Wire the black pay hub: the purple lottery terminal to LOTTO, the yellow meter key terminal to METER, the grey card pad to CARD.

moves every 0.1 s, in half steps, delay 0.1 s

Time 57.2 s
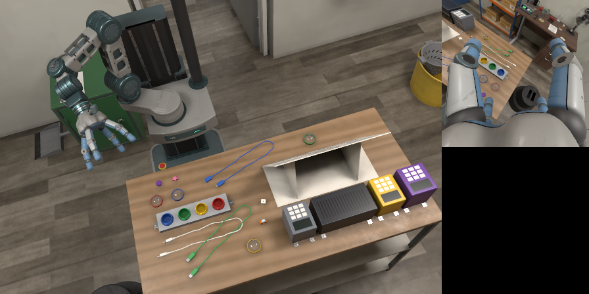C557 R373764418548552430413535466160t500407658i593500658m500593658r407500658e369717520

hold
E506500
E521499
E545498
E571497
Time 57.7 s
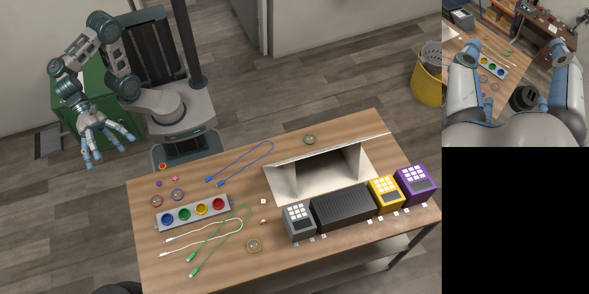C557 R373764418548552430413535466160t500407658i593500658m500593658r407500658e369717520

E597496
E621495
E641494
E657494
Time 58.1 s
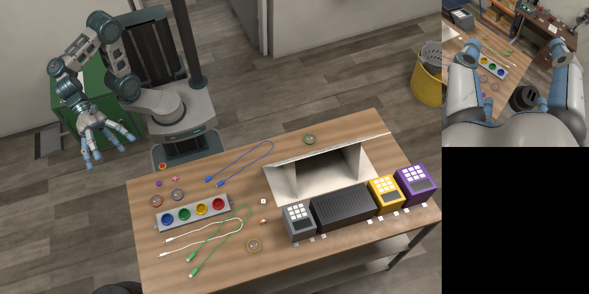C557 R373764418548552430413535466160t500407658i593500658m500593658r407500658e369717520

E667493
E673493
E673493
E668493
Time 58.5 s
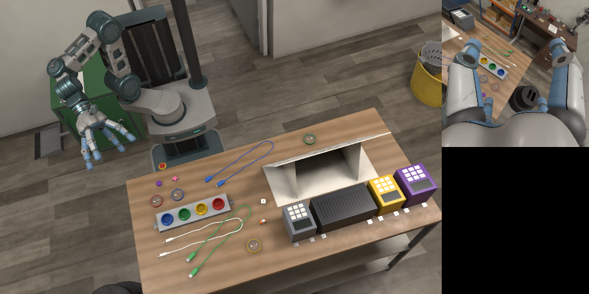C557 R373764418548552430413535466160t500407658i593500658m500593658r407500658e369717520

E658494
E644494
E624495
E601496
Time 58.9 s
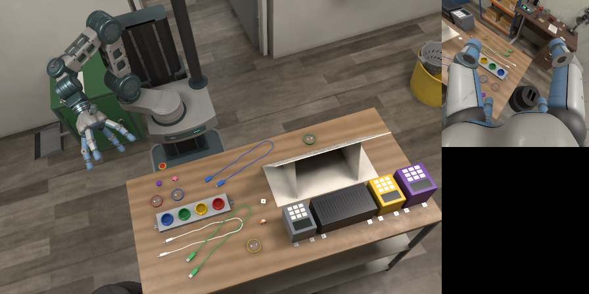C557 R373764418548552430413535466160t500407658i593500658m500593658r407500658e369717520

E574497
E546498
hold
hold
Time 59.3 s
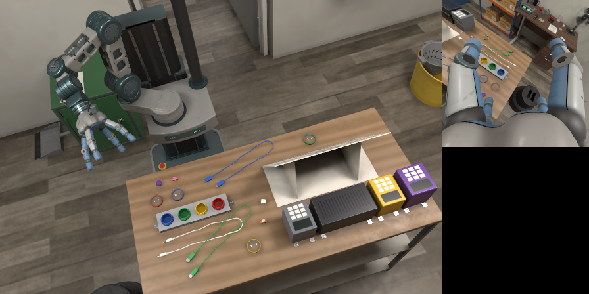C557 R373764418548552430413535466160t500407658i593500658m500593658r407500658e369717520

hold
hold
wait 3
B499500497
B496500492
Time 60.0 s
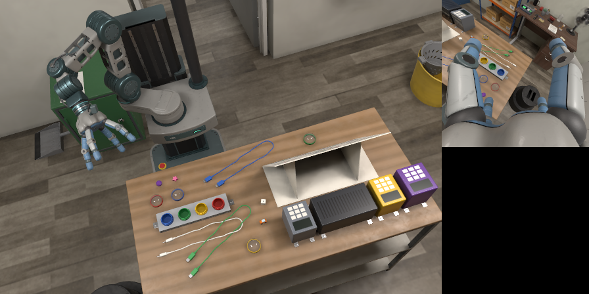C557 R373764418548552430413535466160t500407658i593500658m500593658r407500658e369717520

B493500483
B490500475
B487500467
R499500501 B484501460
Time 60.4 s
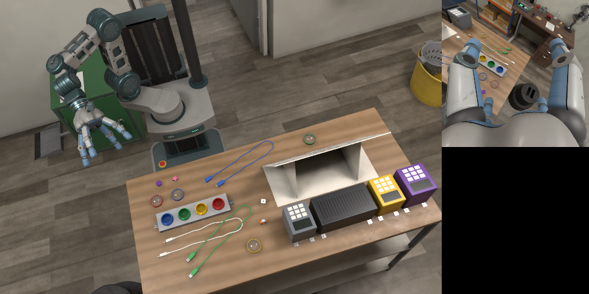C557 R367764422545552428411535470160t500407658i593500658m500593658r407500658e368717524

B481501453
B479501448
B476501443
B474502437
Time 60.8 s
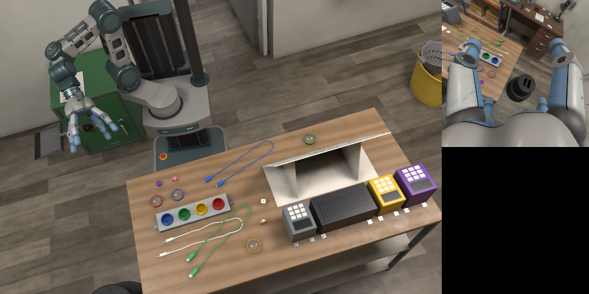C557 R353764436535552422408535482160t500407658i593500658m500593658r407500658e367716536

B472502432
B470502429
R500500500 B469502426
B468503422
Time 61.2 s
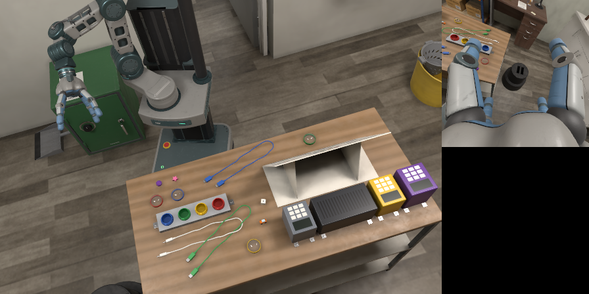C557 R335764459518552417406535502160t500407658i593500658m500593658r407500658e370716554

B467503419
B466503420
B466503420
B466503420
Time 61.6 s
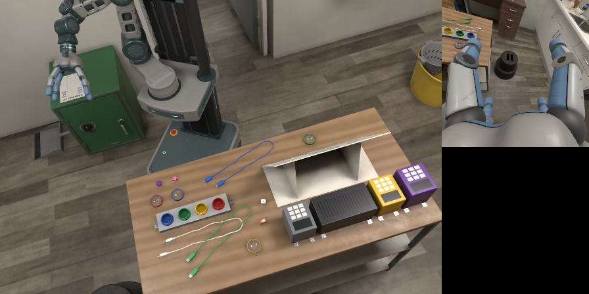C557 R320764491497552415410535525160t500407658i593500658m500593658r407500658e377716575

B467503420
B468503422
B468503425
B469502429
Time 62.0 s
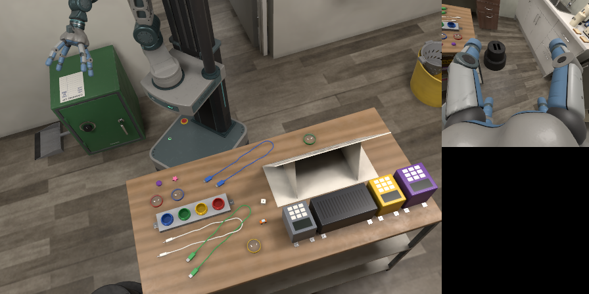C557 R314764527476552418418535546160t500407658i593500658m500593658r407500658e390716593

B472502433
B474502435
B475502440
B478502447
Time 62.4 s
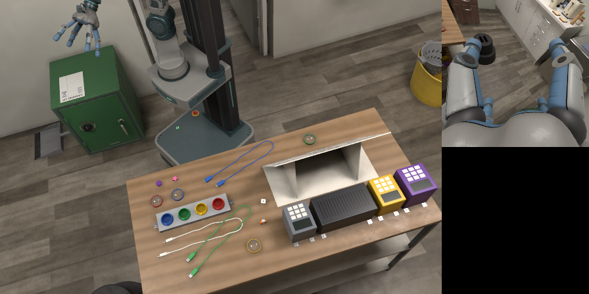C557 R316764557459552425430535563160t500407658i593500658m500593658r407500658e404716606

B481502454
B483501460
B486501466
B489501472
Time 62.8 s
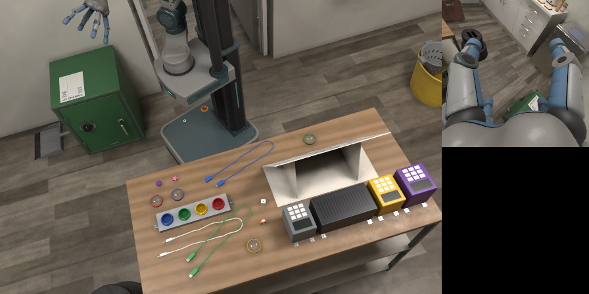C557 R321764578448552432440535572160t500407658i593500658m500593658r407500658e416716613

R498500496 B492501479
B495501487
hold
B499501502
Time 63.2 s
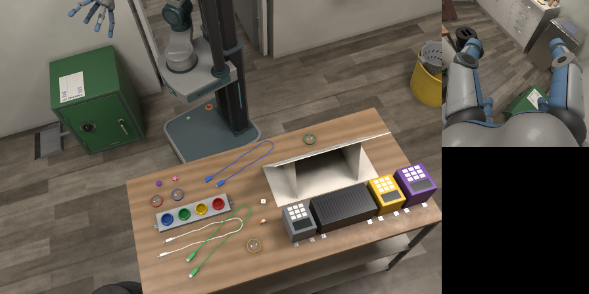C557 R324764586444552436445535576160t500407658i593500658m500593658r407500658e421716615

B498501511
B496501520
B495501529
R499500498 B493501537
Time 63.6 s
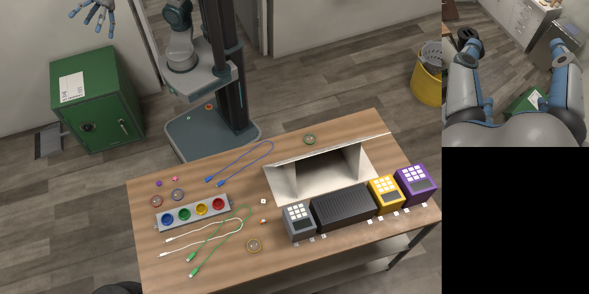C557 R325764584446552434443535574160t500407658i593500658m500593658r407500658e421716616

B491501544
B490500551
B489500559
R499500498 B487500565
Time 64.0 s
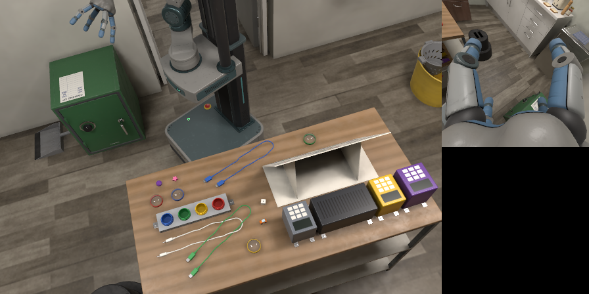C557 R329764573454552428434535567160t500407658i593500658m500593658r407500658e420717617

B486500571
B485500577
B485499581
B484499585
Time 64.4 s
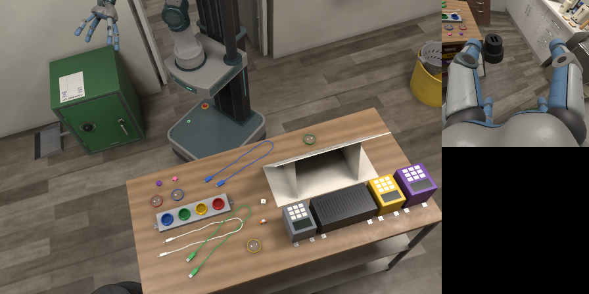C557 R338764557469552421423535553160t500407658i593500658m500593658r407500658e419717618

B483499587
B482499588
B482499590
B483499591
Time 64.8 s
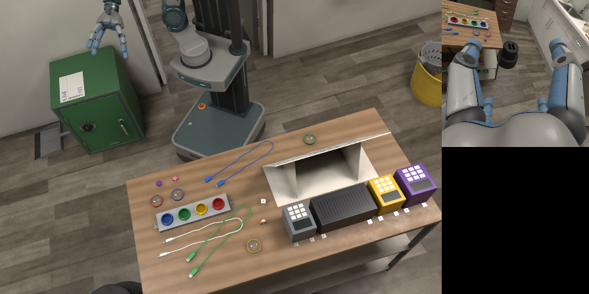C557 R352764541489552416412535533160t500407658i593500658m500593658r407500658e417717620

R500500498 B483499590
B483499588
B483499585
B484499582
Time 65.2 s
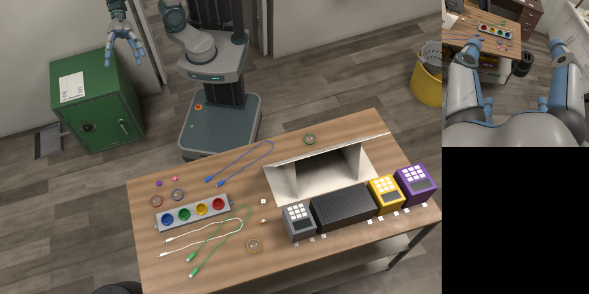C557 R372764528511552416407535510160t500407658i593500658m500593658r407500658e415717620

B484499578
B485499573
R499500502 B487499567
B488499561
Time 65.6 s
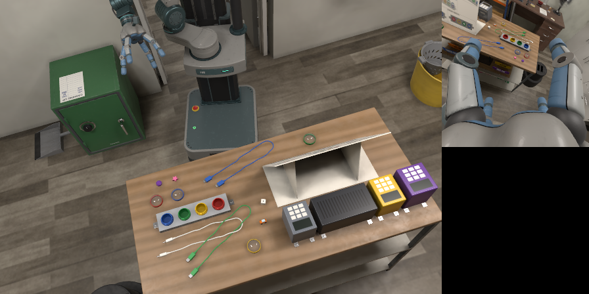C557 R391764521529552420407535489160t500407658i593500658m500593658r407500658e412717621

B489499554
B490499547
B492499539
R500500500 B494500530
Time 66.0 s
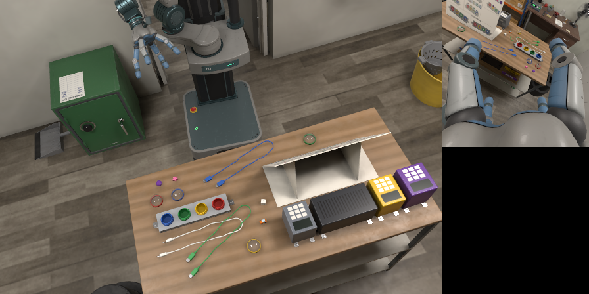C557 R406764519542552426410535474160t500407658i593500658m500593658r407500658e411717620

B495500521
R499500501 B497500513
hold
R499500498
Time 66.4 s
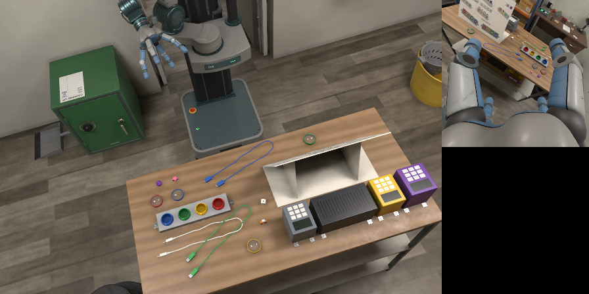C557 R412764519547552429412535467160t500407658i593500658m500593658r407500658e410717620

hold
hold
hold
hold
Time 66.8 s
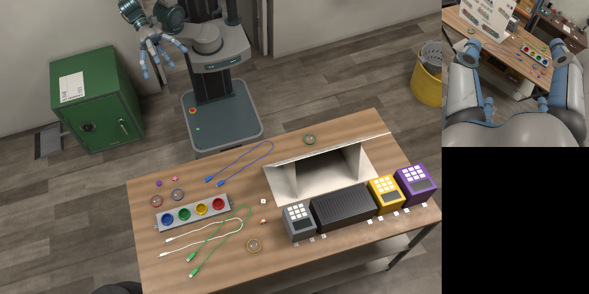C557 R412764519547552429412535467160t500407658i593500658m500593658r407500658e410717620

hold
E490500
E471499
E445497
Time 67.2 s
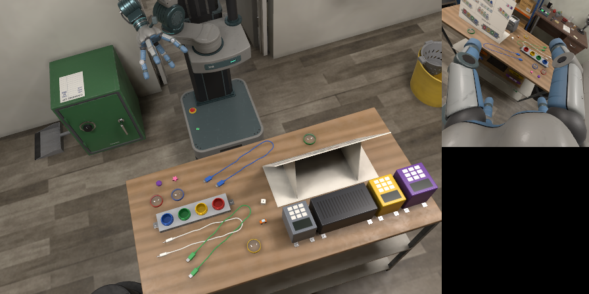C557 R412764519547552429412535467160t500407658i593500658m500593658r407500658e410717620

E417496
E391495
E368493
E350492
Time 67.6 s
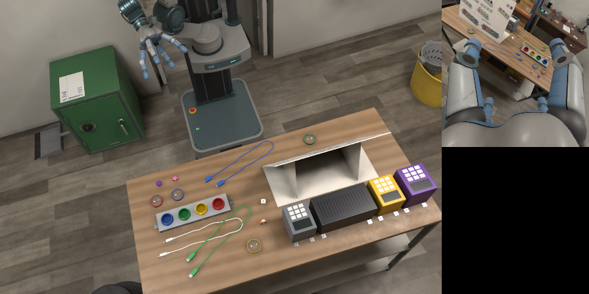C557 R412764519547552429412535467160t500407658i593500658m500593658r407500658e410717620

E337492
E330492
E328492
E333491
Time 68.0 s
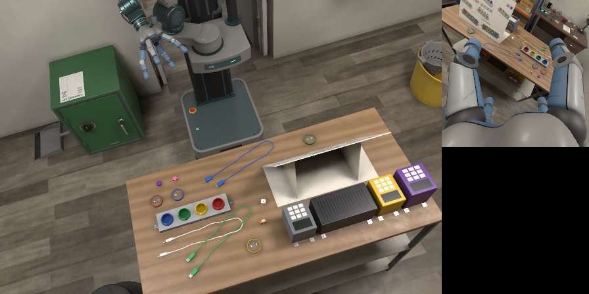C557 R412764519547552429412535467160t500407658i593500658m500593658r407500658e410717620

E344492
E360493
E380494
E405495
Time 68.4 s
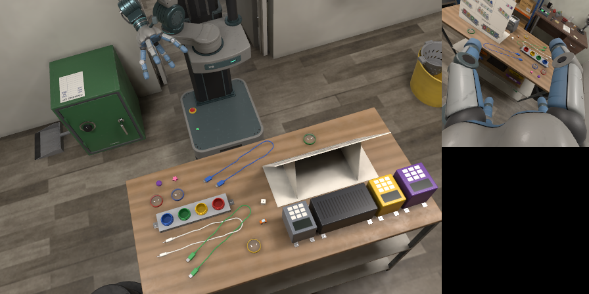C557 R412764519547552429412535467160t500407658i593500658m500593658r407500658e410717620

E433497
hold
hold
hold
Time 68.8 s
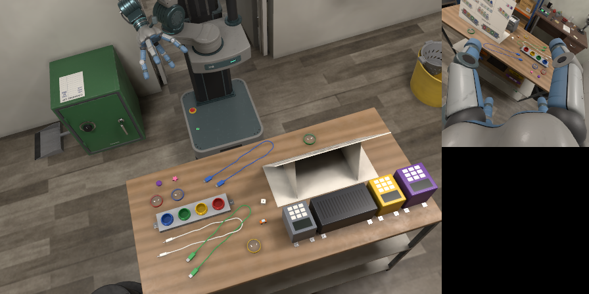C557 R412764519547552429412535467160t500407658i593500658m500593658r407500658e410717620

hold
hold
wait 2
B501500501
B507500501
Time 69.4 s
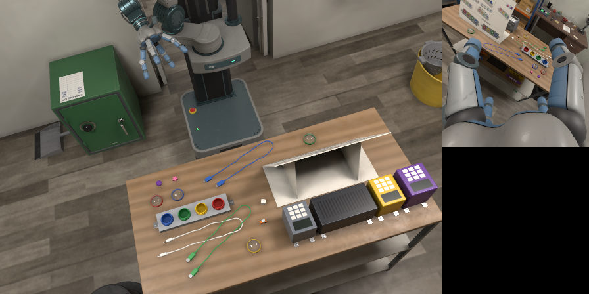C557 R412764519547552429412535467160t500407658i593500658m500593658r407500658e410717620

B517500501
B529500500
B540500499
B549500498
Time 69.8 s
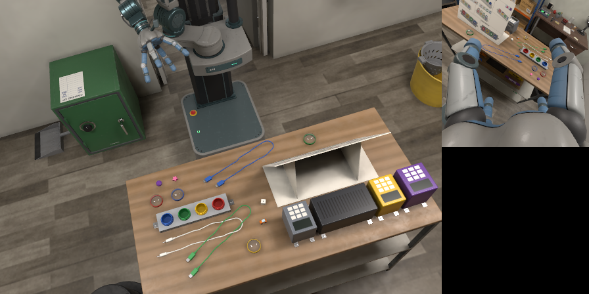C557 R414764512548552429412535467160t500407658i593500658m500593658r407500658e412717613

B555500499
B560500499
B564500500
B565500501
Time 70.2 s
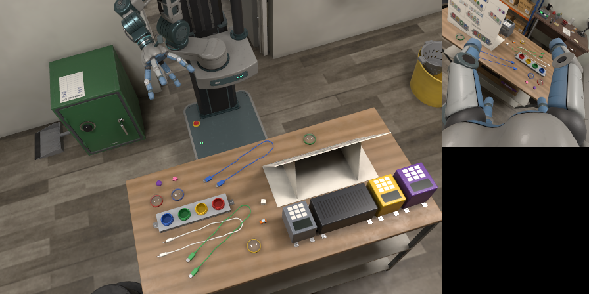C557 R421764489548552429412535467160t500407658i593500658m500593658r407500658e418717590

B563500501
B559500501
B553500501
B546500501
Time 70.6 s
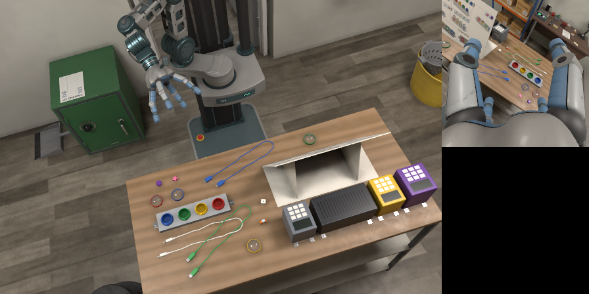C557 R428764462548552430412535466160t500407658i593500658m500593658r407500658e425717563

B537500501
B526500501
B514500501
hold
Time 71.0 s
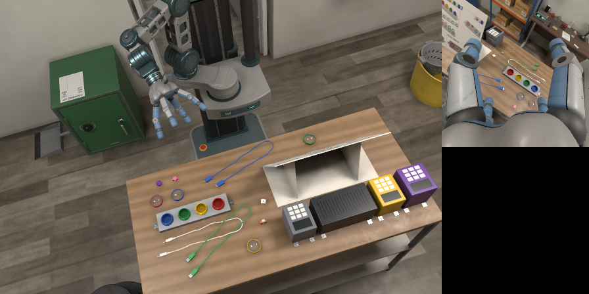C557 R433765445548553430412535466160t500407658i593500658m500593658r407500658e429717547

hold
hold
hold
R521518491499486504500t500504500i496500500m500496500r504500500 B500500500
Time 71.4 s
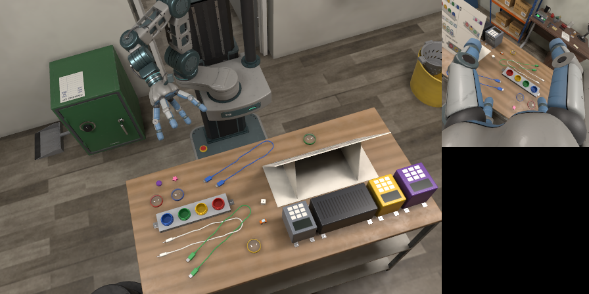C557 R433764445548552430412535466160t500407658i593500658m500593658r407500658e430717546

R539534483495474507500t500512500i488500500m500488500r512500500
R547542478495466507500t500512500
R547540480494464509500t500511499i489500499m500489499r511500499
R543538483495464509500t500511499i490500499m500489499r511500499
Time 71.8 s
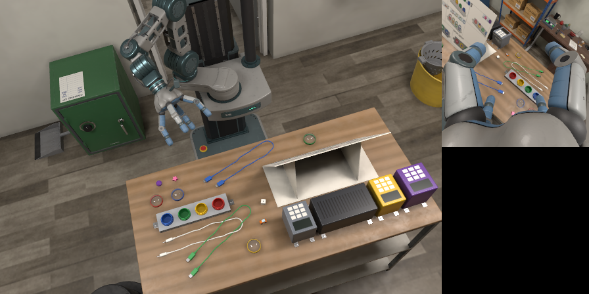C557 R440770442556553436418531452147t500418658i583500658m500583658r417500658e425716540

R541538482493464508500t500512500i489500500m500489500r511500500
R540536481493464506500t500513500i488500500m500488500r512500500
R540534481493464506500t500513500i488500500m500488500r512500500
R539534483492464505500t500512500i488500500m500488500r512500500
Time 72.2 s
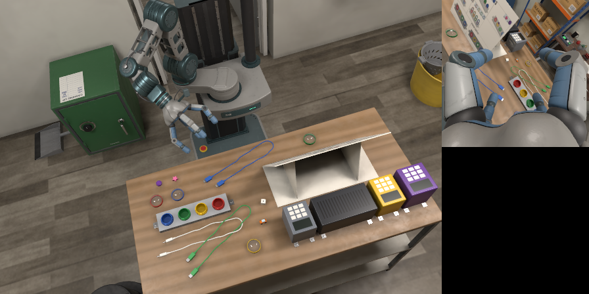C557 R449778439568554451432523431119t500432657i571500658m500570658r430500658e419717526

R538534485492464505500t500512500i488500500m500488500r512500500
R536532484492464505500t500512500i488500500m500488500r512500500
R537532482492464505500t500512500i488500500m500488500r512500500
R537532482492464505500t500512500i488500500m500488500r512500500
